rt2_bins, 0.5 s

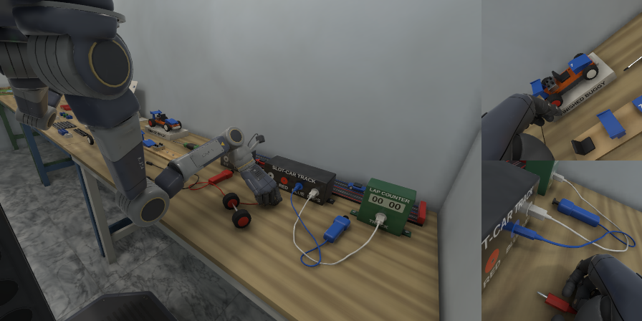R 485 -317 -4, 26 -4 -97, -15 -99 0, 13, tips 18 27 107, 17 67 108, 6 44 74, -10 40 66, -22 39 60. L 427 539 196, 0 0 -100, -100 0 0, 96, tips 15 12 123, 21 -106 124, 4 -106 125, -13 -107 122, -28 -104 102. Base. Camera -59 -620 414, 72 56 -41, 62 -78 4

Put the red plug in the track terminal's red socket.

0 128 128 128 128 128 128 224 127 129 127 128 127 127 128 128 128 128 128 128 128 128 128 128 128 128 128 128 128 0 128 128 128 128 128 128 128 128 128 128 128 128 128 128 128 128 128 128
